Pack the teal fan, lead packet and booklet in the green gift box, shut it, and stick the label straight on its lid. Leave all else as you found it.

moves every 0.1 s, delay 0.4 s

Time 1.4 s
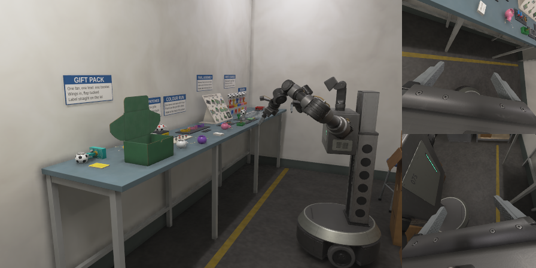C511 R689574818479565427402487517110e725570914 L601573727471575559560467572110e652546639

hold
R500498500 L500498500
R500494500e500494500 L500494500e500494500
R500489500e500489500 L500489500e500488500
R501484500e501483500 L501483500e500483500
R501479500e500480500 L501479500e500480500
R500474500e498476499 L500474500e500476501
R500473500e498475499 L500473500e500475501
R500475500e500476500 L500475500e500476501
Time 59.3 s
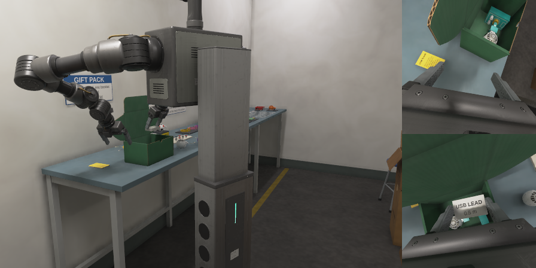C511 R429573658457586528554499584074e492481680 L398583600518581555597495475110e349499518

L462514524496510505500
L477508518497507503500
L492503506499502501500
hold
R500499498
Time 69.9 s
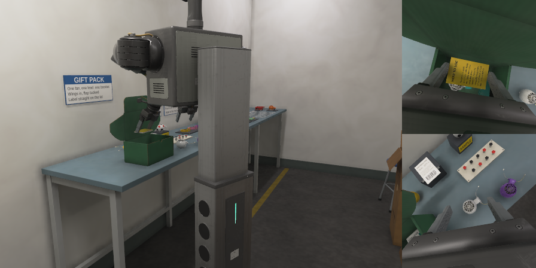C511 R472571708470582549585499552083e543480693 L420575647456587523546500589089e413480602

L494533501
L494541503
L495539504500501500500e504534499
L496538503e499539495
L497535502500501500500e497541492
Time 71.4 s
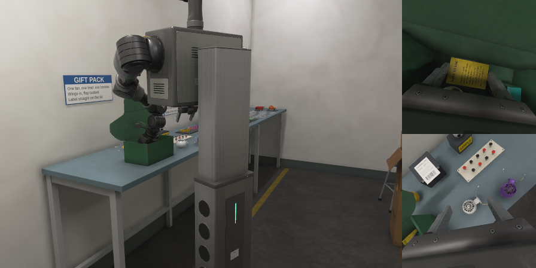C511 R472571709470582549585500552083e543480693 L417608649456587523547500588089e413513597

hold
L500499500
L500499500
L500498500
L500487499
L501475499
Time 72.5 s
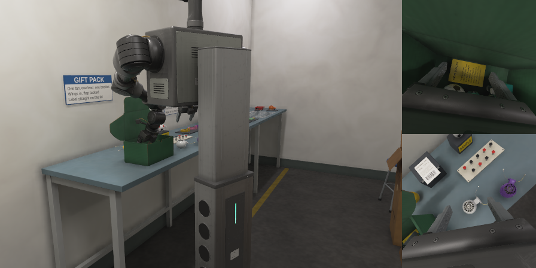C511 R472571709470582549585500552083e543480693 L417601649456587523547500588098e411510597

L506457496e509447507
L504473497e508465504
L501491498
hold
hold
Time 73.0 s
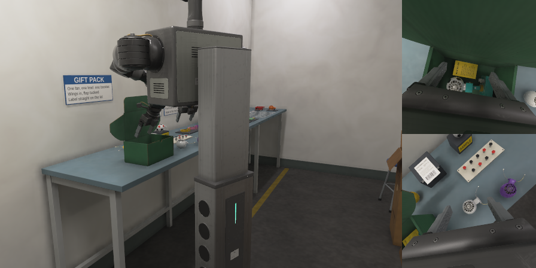C511 R472571709470582549585500552083e543480693 L420579648456586524547500588098e410489601

hold
hold
hold
R495497499500492499460 L501487486498508499460e490479495
R489495498500485497460 L501475472496515499460e481460489
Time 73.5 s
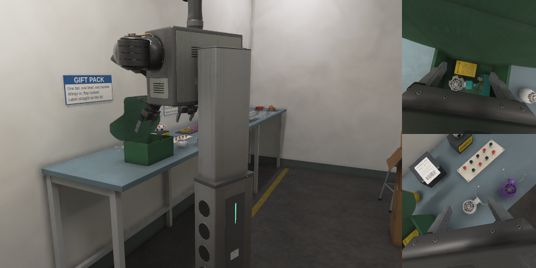C511 R472571709470582549585500552083e543480693 L420575647456587523547500588098e412480602

R487494498500482497460 L498471466495518498460
R487494497500481497460 L494474466495519498460
R487494497500481497471 L490477469495519498470
R487494498500481496500 L487479472495519499500
R487495498500482496500 L485481474495519499500
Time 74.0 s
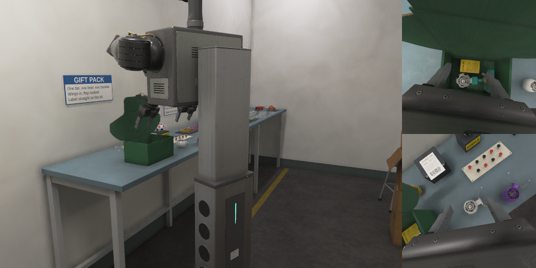C511 R469570708466583544577497564072e545479693 L421568640460588526559503581073e408472600

R488495498500482497500e496493500 L483483476495519499500
R488495497500481497500 L482485477495519498500
R488494497500481497500 L482487479496519498500
R488494497500481497500 L482490482496519498500
R488494498500482496500 L482492485496519499500
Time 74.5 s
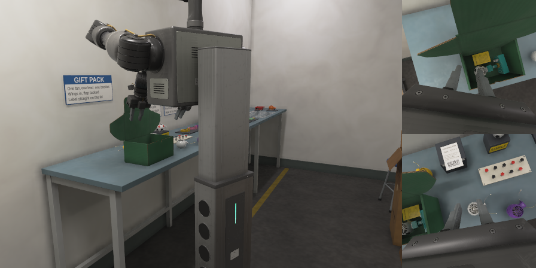C511 R462567707459586531550493586035e546478693 L414556625472591530583507555035e391458588

R489495498500482496500 L482494487496519499500
R489495498500481497500 L481496488496519498500
R489495498500481497500 L482498490496519498500
R489495498500482496500 L483499491497520498500
R489495497500482496500 L483501494497520499500
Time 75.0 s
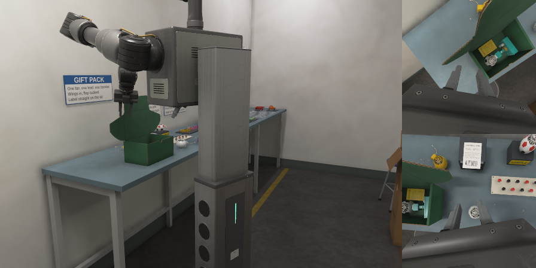C511 R456564706456588516517491598035e543474693 L405551615485594531597508522035e372454569

R490495498500482497500 L483503496497519499500
R490495498501481497500 L485504497496519498500
R490495498501481496500 L486506499496519498500
R490494498500482496500 L487508501497519498500
R490494499500482496500e478497496 L488509501497518498500
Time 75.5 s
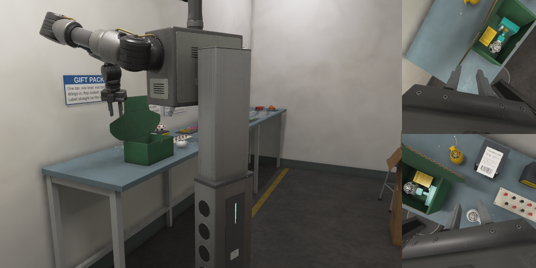C511 R450561705459591501482491598035e535471692 L395550611499596528599505486035e360456552

R490495499500482497500e476498495 L492505501498511499500
R490495498500481497500
R491495498500481496500
R491494498500482496500e470500491
R490494498500482496500
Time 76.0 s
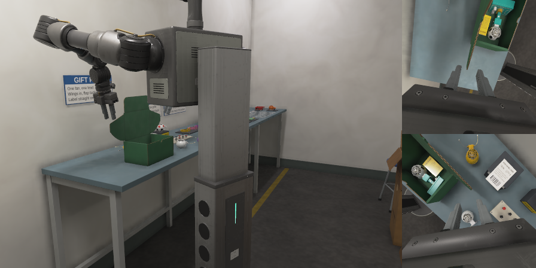C511 R445558704467594488450493586035e523468690 L388554611510597520589500454035e357461546

R490495498500482497500
R490495499501481497500
R492495500501483496500
R495496500500489498500
R498499499500496499500
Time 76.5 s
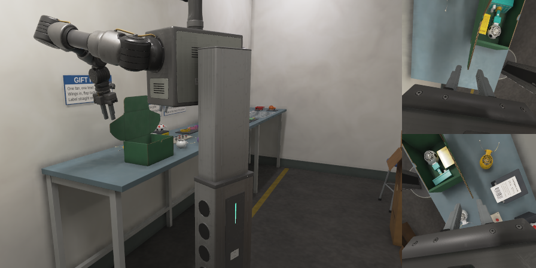C511 R440556703479595478423497564035e508467686 L388554611510598520588500453035e357461547

hold
hold
hold
hold
hold
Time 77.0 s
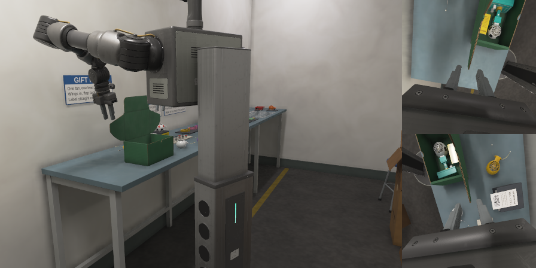C511 R436554703487596475412500547035e495466680 L388554611510598520588500453035e357461547

hold
R498508498 L502509501
R496517496 L503518502
R496520495 L502521503
R496519495500499500496 L501520504500500500496
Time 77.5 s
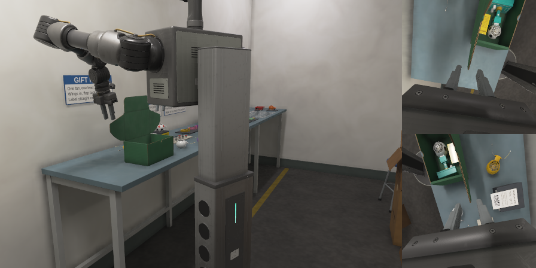C511 R437554703487596476412500547035e495466680 L388554611510598520588500453035e357461547

R497517495 L502518504
R499516495 L503516503
R500509497500501501496 L502509501501500500496
R500503499500501501496 L501503500
R500500500500500500496 L500500500500500500496
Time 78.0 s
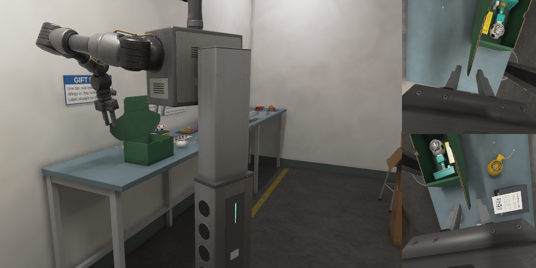C511 R435563701488596475411500546035e493470680 L389563613510598519588500453035e357466549

R500500499500500500496
R500500500500500500496 L500500500500500500496
R500500500500500500496
R500499500500500500496 L501499500500500500496
R500499500500500500496
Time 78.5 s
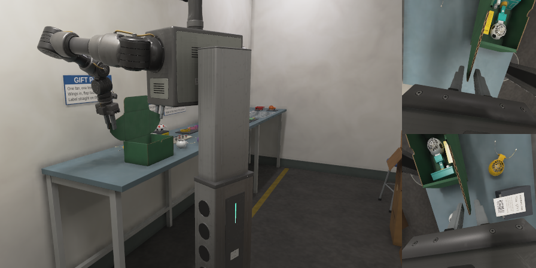C511 R434566700487596475411500547023e493473680 L389566613510597520588500453023e357470551

R500499500500500500496 L500500499500500500496
R501500500500500500496
R501500499500500500497 L500500500500500500497
R500500500500500500497
L500500500500500500497
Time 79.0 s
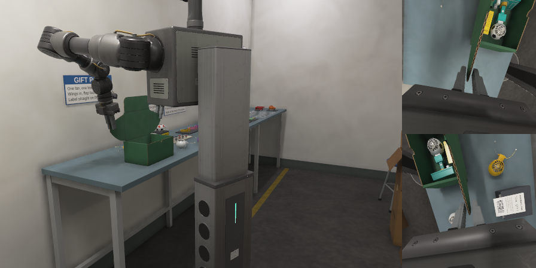C511 R434566700487596475412500547013e493473680 L389566613510597520588500453012e357470551

R500500500500500500497 L500500500
hold
hold
hold
R505500496500508500500 L506500498500492500500
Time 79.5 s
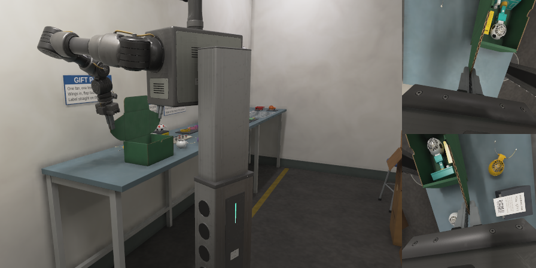C511 R434566700487596475412500547003e493473680 L389566613510597520588500453003e357470551

R510500493500516500506 L512500496500484500500
R512500490500518500500 L515500495500482500500
R512500490500518500500 L516500496500481500500e505498510
R511500489499519500500 L515500498500481499500
R509500489499519500500 L515500500500481499500
R509500488499519500500 L515500500500481500500
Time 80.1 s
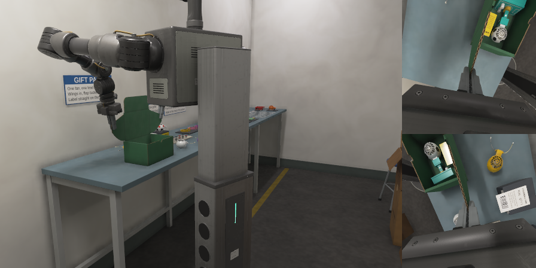C511 R437566698484596478419500559003e498472683 L392566612507597521594500467002e357470552

R509500487499519501500 L516500501500481500500
R508500487500519501500 L516500502499481500500
R507501486500518501500 L516500503499481500500
R506501486500518502500 L516501504500481501500
R506501485500518502500 L516502504500481501500
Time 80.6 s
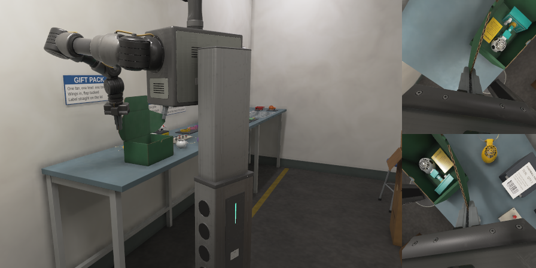C511 R442566693477596485445500584003e513473689 L400566610499597523600501502002e360470557

R505502485500518503500 L516502505500481501500e520497526
R504503485500518504500 L516503505500482501500e523497527
R504503484500518504500 L516503506500482501500
R503504484500518504500 L516503507500482501500
R502504484500518504500 L515504507501482501500
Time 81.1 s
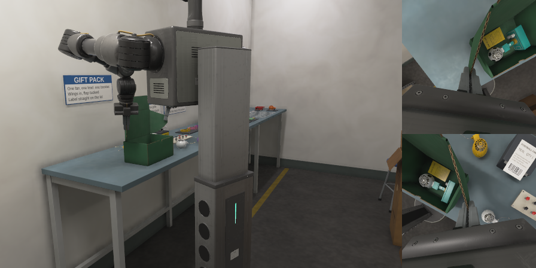C511 R446567685471596496477498597003e522475691 L408567612490597521593502537002e368470570

R501505484500517505500 L515505508501482501500e527498523
R500506485500517506500 L514506508502482500500e530493522
R500506485500517506500 L513506509502483501500
R499507485500517507500 L513507509503483500500
R499509485500516508500 L512508509504484500500
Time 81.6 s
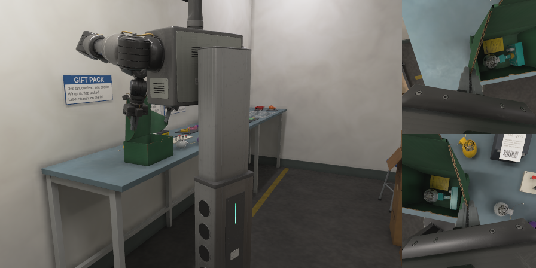C511 R448568677464593508512496599003e526479692 L416568615480596518575504566003e381469583

R499511487501514509500e491514498 L511510507504486501500
R501513489502511510500 L511513505504489502500
R503516492504505513500 L509516501504494503500
R505518495506501514500 L508517498503498504500
R505512499505500508500 L505512498502500503500
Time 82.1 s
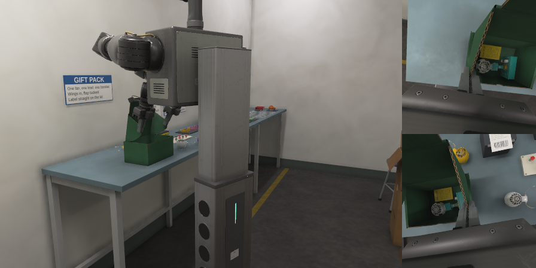C511 R447571669455586522543500590003e523485692 L422572620472595516551501586003e395470593

hold
hold
hold
L499500500500501499519
hold
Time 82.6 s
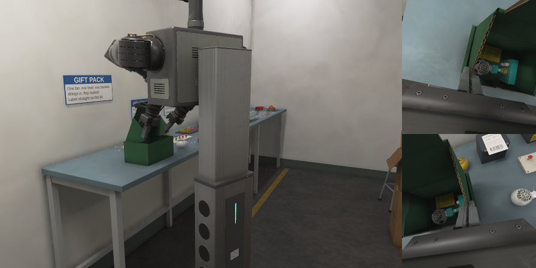C511 R449577666441574532549502587003e532500691 L427579620464591519543499590003e405477599

hold
hold
R500501500500500500500 L502493498e507489502
L507481496e514472503
L510472495500501500522e513466501
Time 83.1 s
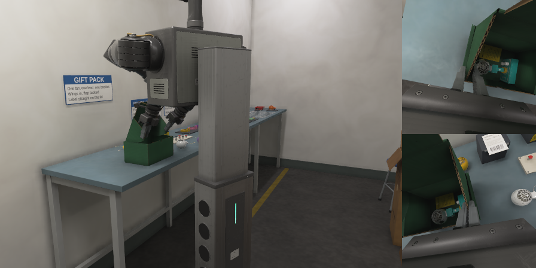C511 R449577666441574532549502587003e532500691 L426579620465592519544499590021e405477599

L511471494499505499500
L508472495497510499540
L504473497497514499534
L501474499497517498500
L499473500497519498500
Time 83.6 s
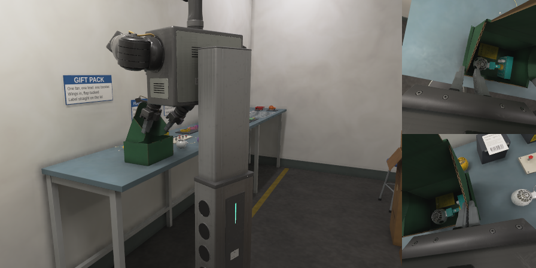C511 R449578667441574532549502587003e533501691 L430570618465592519546498589028e409468600

L497472502497519499500
R500501500 L496471504497519500500
L494472506497518500500
L493472508498518500500
L492472509499519500500
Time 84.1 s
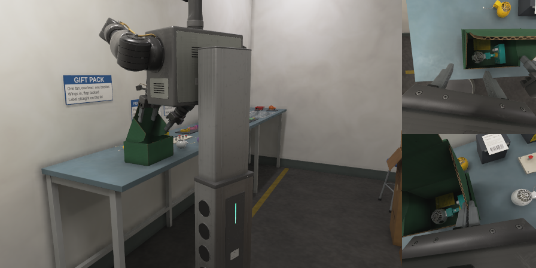C511 R449578666441574532549502587003e533501691 L431555617474594523570501572070e403455594

L490473510499519500500e483482477
L489474512499519500500
L489477514500519500500
L489479516501519500500
L489482518501519500500
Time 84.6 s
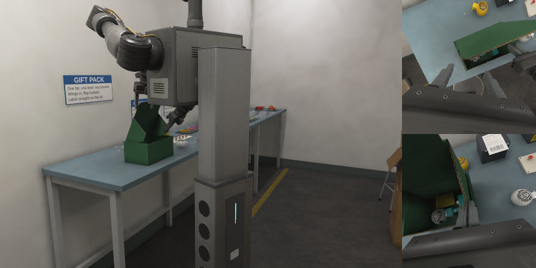C511 R449578666441574532549502587003e533501691 L428540621483595528590504543070e393444583

L489485519501519500500
L490490520502519500500
L491494522503519499500
L492498523503519499500
L494504524503519499500
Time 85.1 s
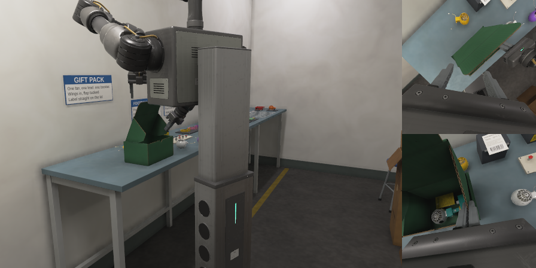C511 R449578666441574532549502587003e533501691 L422529629493594532599504510070e384439573

L495510525503519498500e494515503
L498516527503518497500
L500522528504518497500
L501520521503514497500
L500510510502507498500
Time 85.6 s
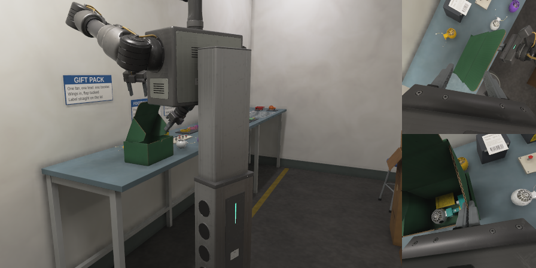C511 R449578666441574532549502587003e533501691 L418528642507593536597503475070e378444570

hold
hold
L506508496
L511517494
L514521493499500498500
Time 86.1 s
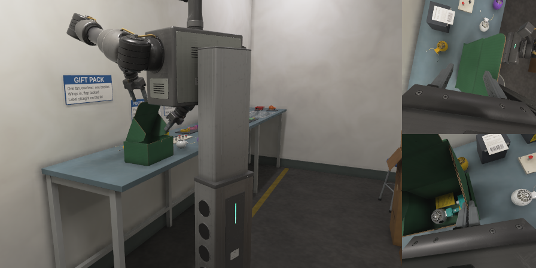C511 R449578666441574532549502587003e533501691 L418536652520591537588500453070e376453574

L515521493498500497500
L513522493498500497500
L512525494498500498500
L509527495498500498500
L507527496499500498500
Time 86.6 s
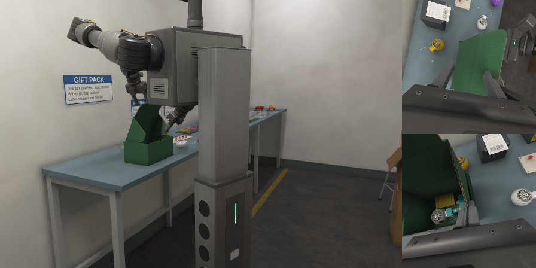C511 R449578666441574532549502587003e533501691 L423542649522591537588498453069e376457575

L502526498499500498500
L498525499498500498484
L497521500
L498516500
hold
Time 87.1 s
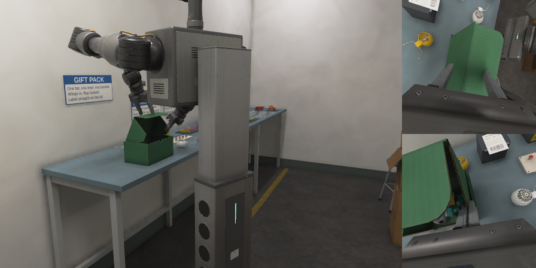C511 R449578666441574532549502587003e533501691 L428554647527590534588492453069e375466577

L499506500
hold
hold
hold
hold
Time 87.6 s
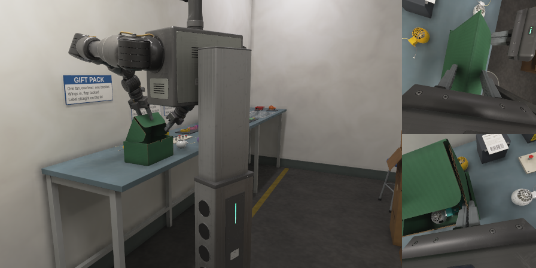C511 R449578666441574532549502587003e533501691 L427560647528590533588490453054e375472578

R500499500500500500519
hold
hold
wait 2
R500501500
R504495498
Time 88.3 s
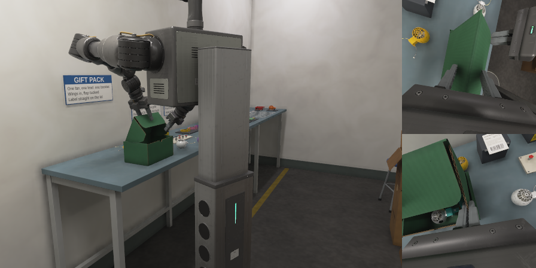C511 R449578666441574532549502587004e533501691 L427561647528590533588490454054e375473578

R513485494
R519480495 L502505499501500503500
R521482501 L506509496504500509500
R522488511 L510512494507500513500e514495513
R523494520 L511514494507500515500e517498516
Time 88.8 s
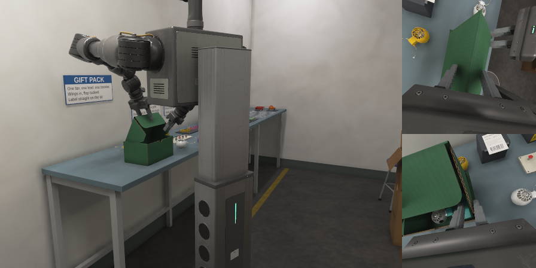C511 R450577666441574532549502587022e533500691 L427561647528590533588490453054e375473578

R521498523499501501505 L510514495507500515500e521501519
R518499523496502502500 L510515495507500515500
R513499520492504505509 L509515495507500515500
R507500518489507508500 L508515495507500515500
R502501517487509510500 L507516496507500514500
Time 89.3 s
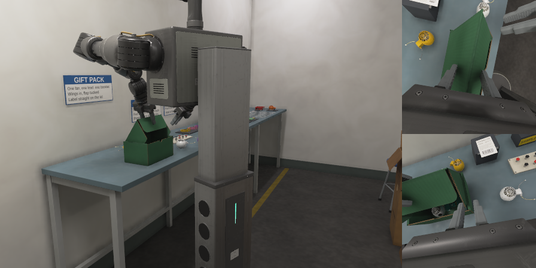C511 R461569669441574532549502587022e546494692 L430565645513590541588508453054e380472582

R498502517486509510500 L506516496507500514500e530523520
R494503518486509510500 L505516497506500513500e527529517
R489503519486509510500 L504514497504500510500e522528511
R487504520486509510500 L503511498501500502500e502521501
R484505521486509510500 L503507498496500493500e480514489
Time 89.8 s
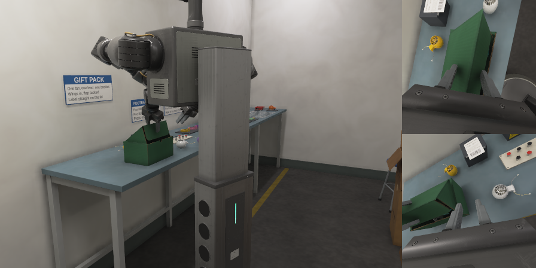C511 R467569679436572527556520580031e567496688 L435573643489584553582538457054e395475594

R481505521485510509500 L501503498493500487500e469504482
R479505522485510509500 L501502498493500485500
R478505522486509509500e485507503 L501501499493500485500
R479505523486509509500 L503502499492500484500
R477505524486509509500 L503503499492500484500
